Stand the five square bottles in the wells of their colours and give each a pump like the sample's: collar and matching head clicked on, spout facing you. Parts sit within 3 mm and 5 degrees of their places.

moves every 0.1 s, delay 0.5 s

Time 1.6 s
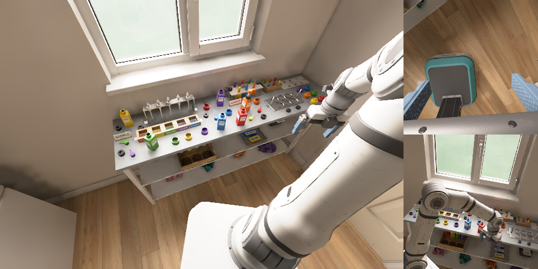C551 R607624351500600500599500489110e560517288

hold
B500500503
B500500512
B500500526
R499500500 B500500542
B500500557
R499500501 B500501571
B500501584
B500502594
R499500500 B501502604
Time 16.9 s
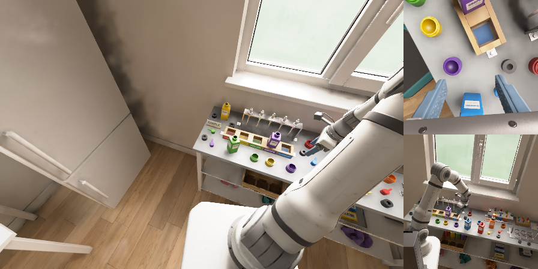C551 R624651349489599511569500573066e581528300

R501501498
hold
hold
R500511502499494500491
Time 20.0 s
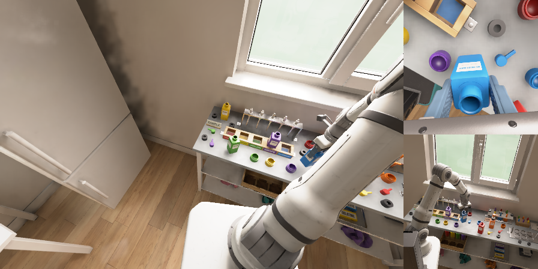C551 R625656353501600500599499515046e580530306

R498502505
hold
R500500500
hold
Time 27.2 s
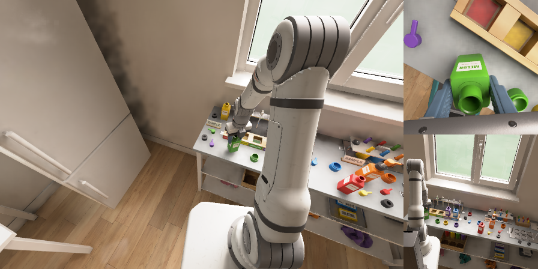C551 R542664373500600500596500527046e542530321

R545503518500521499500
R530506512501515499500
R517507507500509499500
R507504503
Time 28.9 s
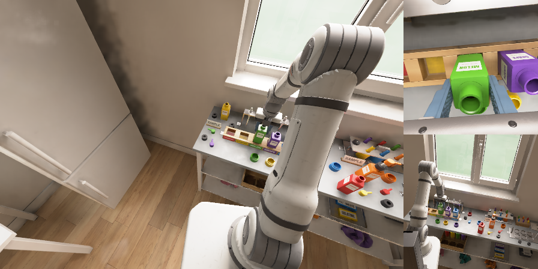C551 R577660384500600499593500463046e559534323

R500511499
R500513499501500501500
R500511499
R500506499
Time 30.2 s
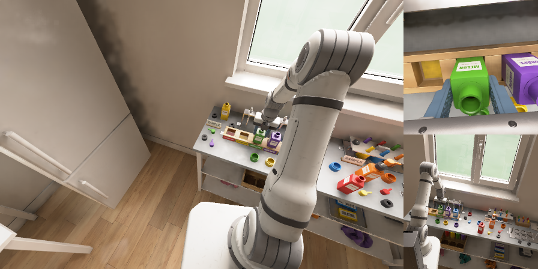C551 R577667384500600500593500464048e560537327

R500480500
R499469501
R497464504
R488470515502499499500
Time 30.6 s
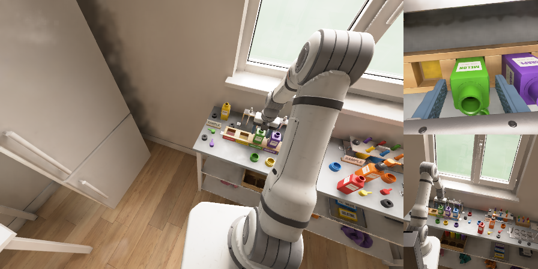C551 R577667384500600500593500464066e560537327

R477481527504499498500
R468491538505500498500
R464497544506500498500
R462500546507500498500
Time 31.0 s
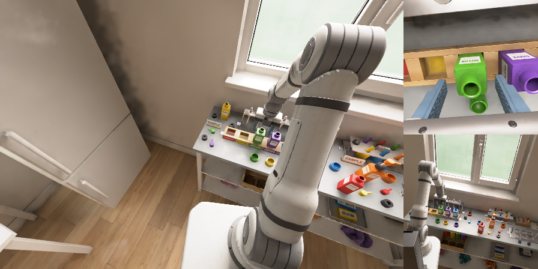C551 R577657384500600500593500464066e559534323

R461501546507500497500
R461501546507500497500
R461501546508499498500
R463502545508499498500
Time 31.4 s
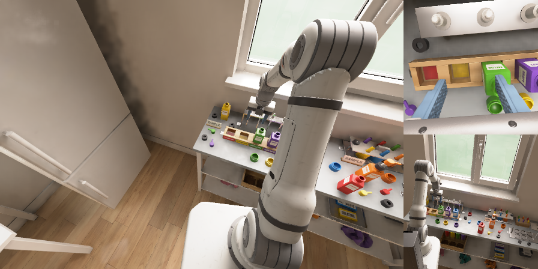C551 R565650399503600507593500464066e551533324

R466503541507500498500
R474506531505500498500
R483507520504500499500
R492505510
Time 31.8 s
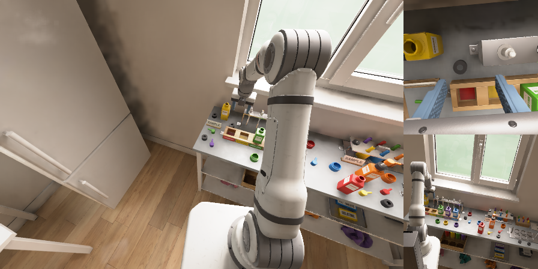C551 R551650416506599515593500464066e545538330

hold
hold
hold
hold
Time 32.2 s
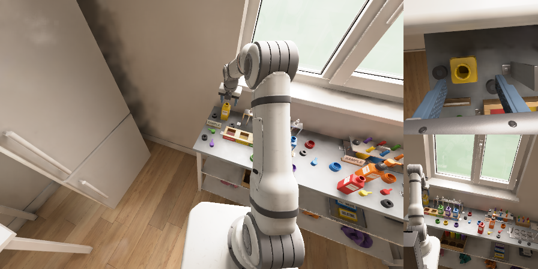C551 R538652431509597523594500465066e537546338

R500511500500500500491
R500522500
R500528500499499500500
R500526500
R500521499500500500500
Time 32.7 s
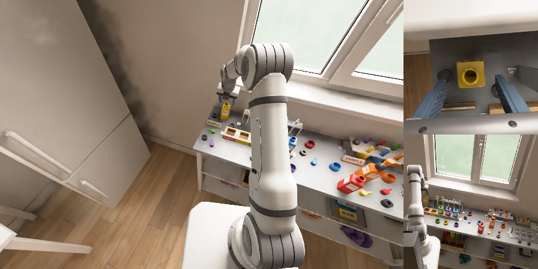C551 R536653433509596525594500465066e536548340

R500515499
R500507500
hold
R500500500
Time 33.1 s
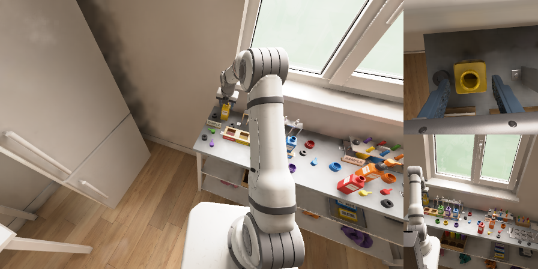C551 R536663433509597524594500465057e536553343

hold
R500500499500500500485
hold
hold
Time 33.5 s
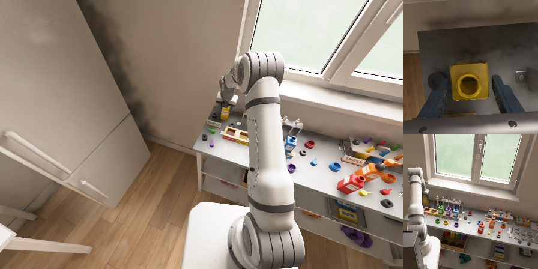C551 R536667433509597524594500465057e536555345

hold
R500498500
R500491499
R503482496
R511475483
R519474469500501500500
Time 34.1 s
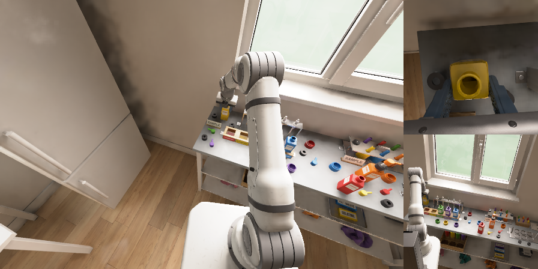C551 R536667433509597524594500465046e536554345

R521478457
R519485449
R520491446
R523495446
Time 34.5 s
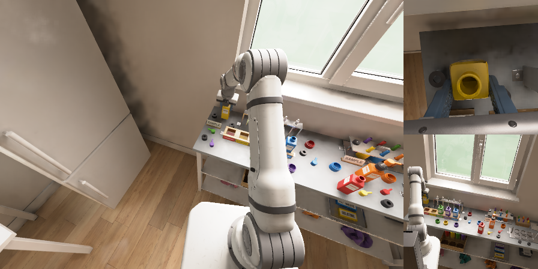C551 R537663431509597524594500465046e536552343

R526499450499501500500
R527501456
R522504468
R514506480
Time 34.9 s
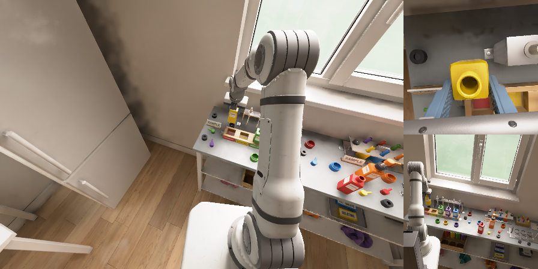C551 R546655413509596525593500464046e540538331

R507506490
hold
R501500499
hold
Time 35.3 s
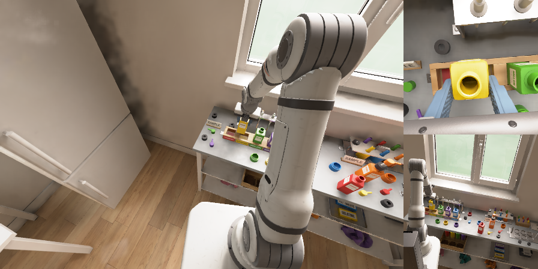C551 R556655393509597524593500464046e545529319

hold
R500504499
R500508499
R499509500
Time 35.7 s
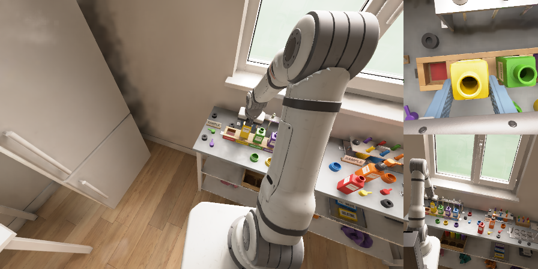C551 R559656389509597524593500464046e547528317

R499507501
R500504499
R502502497
R501501499
R499502503
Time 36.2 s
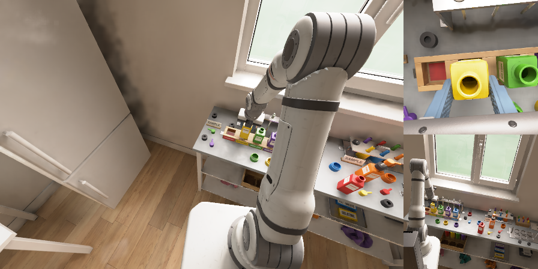C551 R559659389509597524593500464046e547529319

R499507502
R500512499
R500513498
R500510499
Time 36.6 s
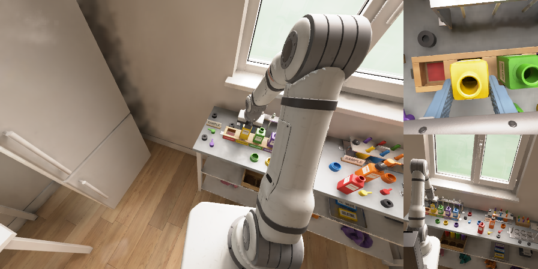C551 R559661389509597524593500464046e547530319

R500505500
R500502500
hold
hold
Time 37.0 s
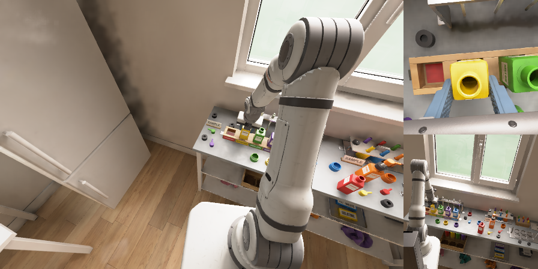C551 R559665389509597524593500464046e548532322

R500500499500500500517
hold
hold
hold
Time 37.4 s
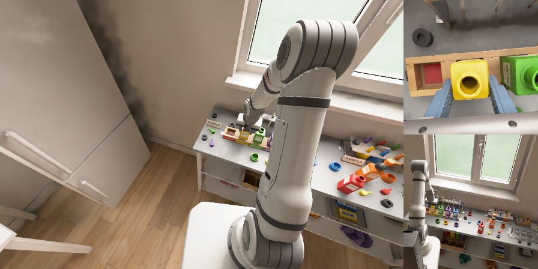C551 R559666389509597524593500464046e548533324

hold
R500499500
R500493500
R500482500
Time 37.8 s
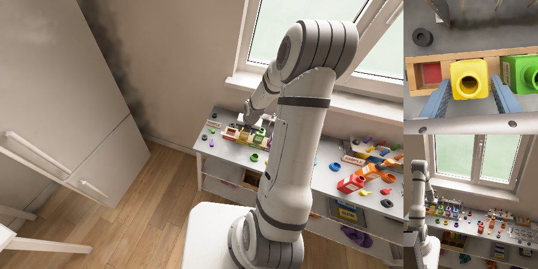C551 R559666389509597524593500464063e548533323

R500471501
R500464502
R499471514
R498486535
R492509548501502500500
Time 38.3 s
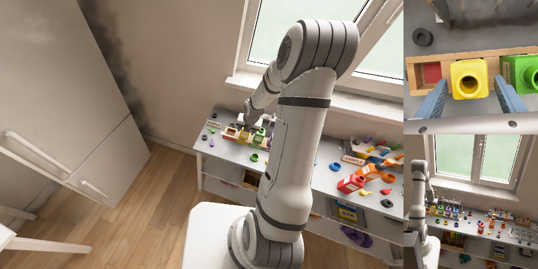C551 R559665389509597524593500464063e548532323

R481528547502505499500
R474541537504508498500
R472548528505510497500
R478547520505509498500
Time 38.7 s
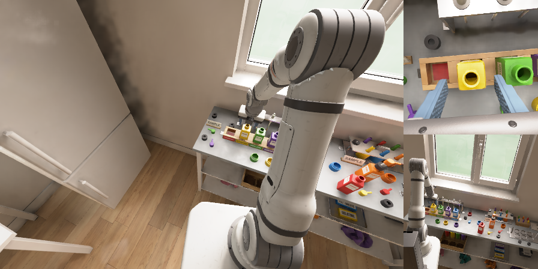C551 R559652393509597524593500464063e547528318

R487538513504507499500
R495523507503504499500
R498510503
hold
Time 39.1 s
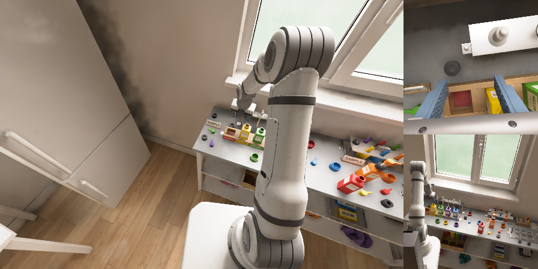C551 R551664411513596526590500456063e541542334

hold
R500500499
R500503500500500500482
R501508500
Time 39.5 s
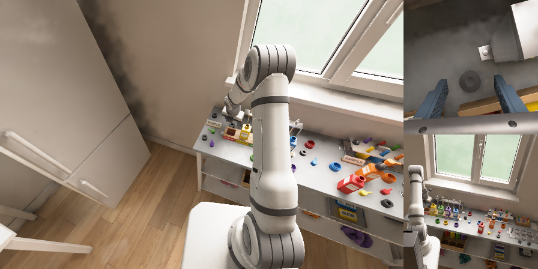C551 R546678416518594529586500448063e538550341

R501513500
R500516500
R500513500
hold
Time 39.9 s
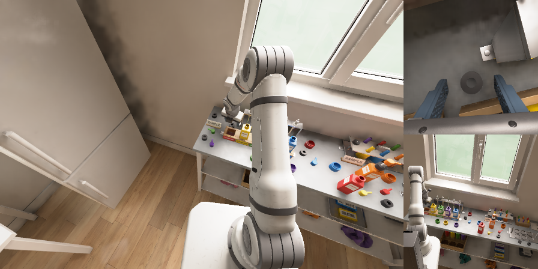C551 R546678416518594529586500448063e538550342

R500501500
hold
hold
R500500500500500500460
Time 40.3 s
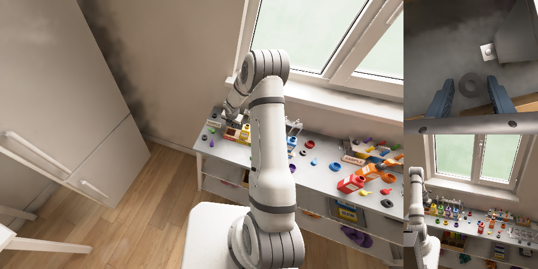C551 R546683416518594529586500448045e538553344

R500499499500500500460
R500499500500500500460
R500499500500500500460
R500500500
hold
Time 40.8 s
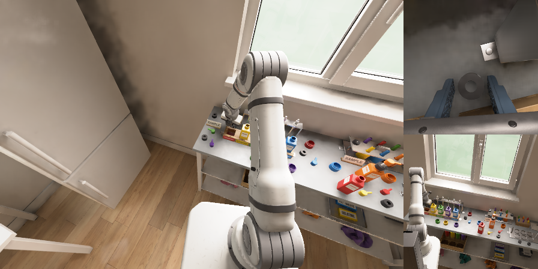C551 R546684416518594529586500448045e538554345

R500494500
R500484500
R498474497
R497468489
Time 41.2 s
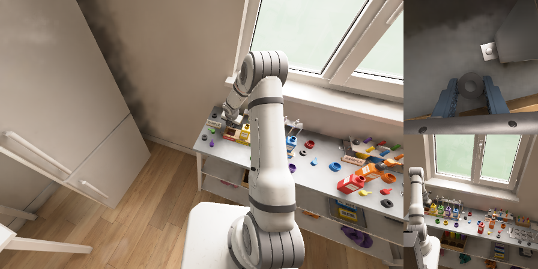C551 R546684416518594529586500448033e538554345

R493471476
R490482458
R489493445
R491499439
R494506444
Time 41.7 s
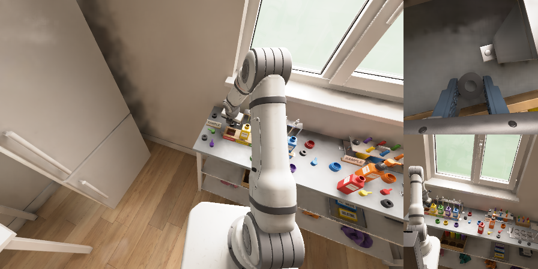C551 R546677415518594529586500448033e537547339

R498514453
R501519461
R502522468
R502523476
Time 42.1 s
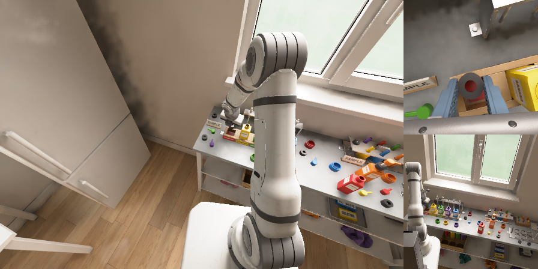C551 R542670397518594530586500448033e535536328

R501520486
R501514494
R500508499
R500505500
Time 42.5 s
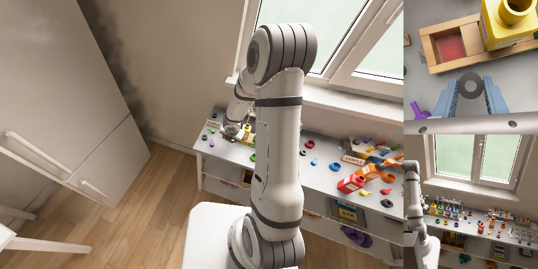C551 R541675380518594530586500448033e534535326

R500503501
hold
hold
R500500500500500500533
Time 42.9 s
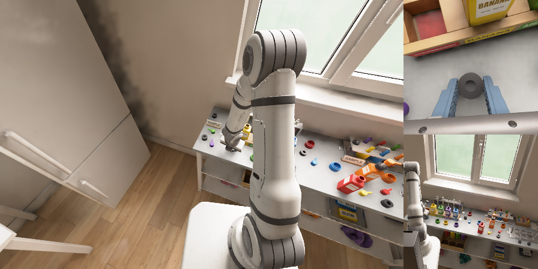C551 R542683373518594530586500448033e534539331

hold
hold
R500499500
hold
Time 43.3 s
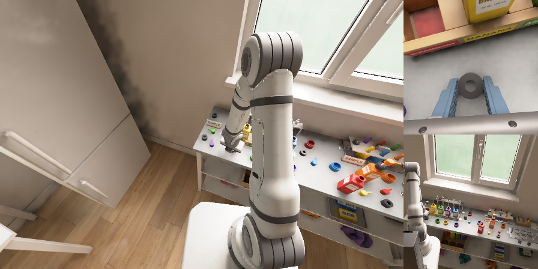C551 R542684373518594530586500448033e534540332

hold
R501498500
R501488499499500501500
R502478498498500501500
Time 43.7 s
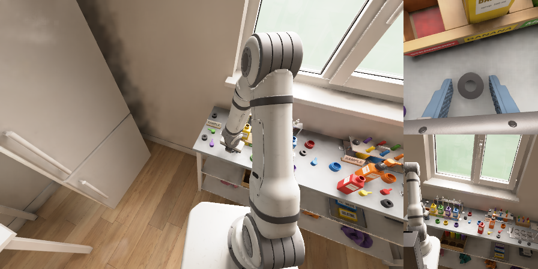C551 R542684373518594530586500448054e534540332

R507473496497500502500
R512474494497500502500
R517476492497501502500
R523479489496501502500
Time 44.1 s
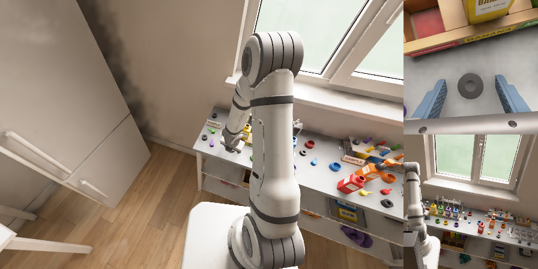C551 R542684373518594529586500448066e534539331

R528481487496501502500
R532483486495500503500
R536485483494500503500
R540487481494501504500
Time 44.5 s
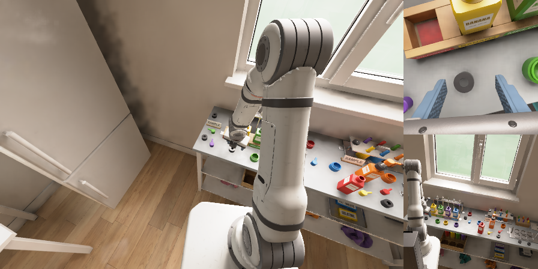C551 R546673371515595526585500448066e537532322

R547488478494501504500
R554487476493501504500
R558487474493501504500
R559489474493501504500
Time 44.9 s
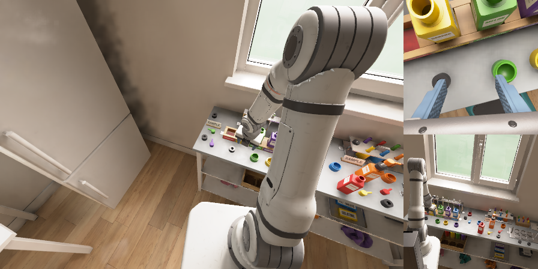C551 R560664365512598518585500447066e547525311

R559491474494501503500
R560492474495501502500
R560492474496501502500
R560493474496501502500
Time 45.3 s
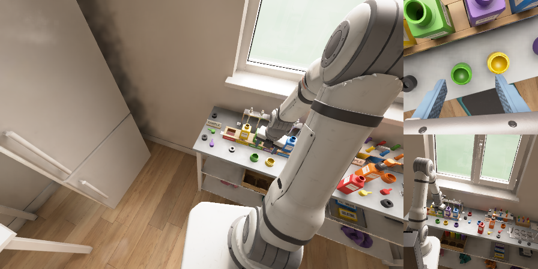C551 R581659355505599509584501445066e559522304

R560493474
R561494475498501499500
R561495475499501499500
R561497475499501499500
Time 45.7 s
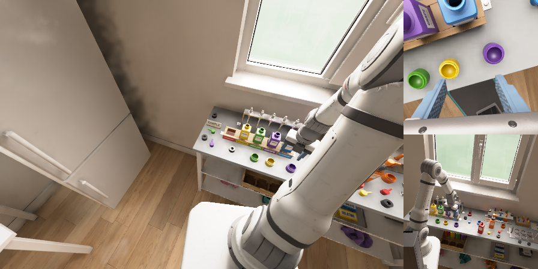C551 R603656346501600503583501444066e567523300

R559498476499501499500
R556498477499501499500
R551499479500501499500
R546502481500501499500
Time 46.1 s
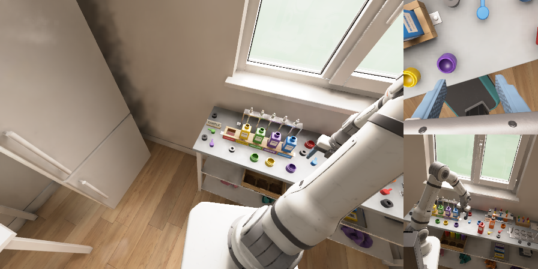C551 R631652334499600501582501442066e582526295

R536504485
R526506489
R514505494
R505502498500501500500
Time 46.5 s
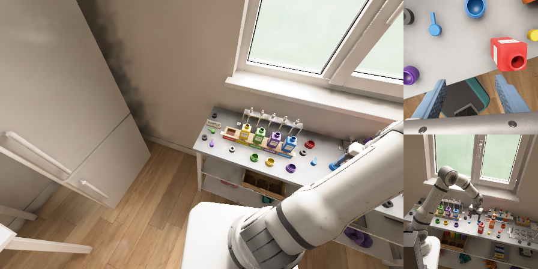C551 R652651325500600500581500441066e591530292

hold
hold
R500512500500499500491
R500524500
